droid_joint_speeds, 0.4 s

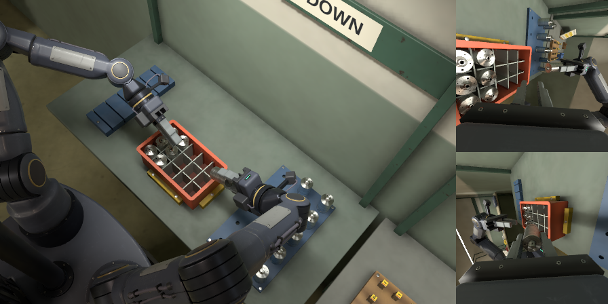R joints 22 23 6 104 38 71 -35, 426 -156 178, 0 87 -50, 0 -50 -87, 35. L joints 47 45 67 113 -3 38 11, 415 24 171, 0 -87 -50, 0 -50 87, 21. Torso joints 510. Base. Camera 79 -458 1138, 37 32 -87, 69 -72 3

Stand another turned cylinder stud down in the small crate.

[0.11, 0.32, 0.23, 0.09, 0.57, 0.07, -0.37, 1.00, 0.23, 0.65, 0.24, -0.07, 0.13, -0.04, -0.36, 0.80, 0.001, 0.000, 0.000, 0.000]
